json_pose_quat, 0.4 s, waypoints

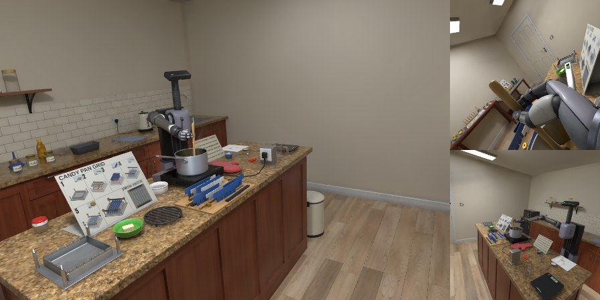R 784 -287 294, 86 51 -6, 51 -86 -4, 10, tips 11 24 105, 18 46 105, 5 47 105, -9 37 46. Base. Camera 2353 -1129 657, -80 54 -26, 58 81 -8
{"arm": {"position": [0.784, -0.287, 0.294], "rotation": [0.193, -0.704, -0.179, -0.660], "gripper": 0.010, "thumb": [0.011, 0.024, 0.105], "index": [0.018, 0.046, 0.105], "middle": [0.005, 0.047, 0.105], "ring": [-0.009, 0.037, 0.046]}, "base": [0.000, 0.000, 0.000]}

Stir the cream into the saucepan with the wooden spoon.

{"arm": {"position": [0.714, -0.228, 0.295], "rotation": [0.192, -0.704, -0.177, -0.661], "gripper": 0.000, "thumb": [0.015, 0.052, 0.093], "index": [0.016, 0.030, 0.097], "middle": [0.004, 0.035, 0.099]}}
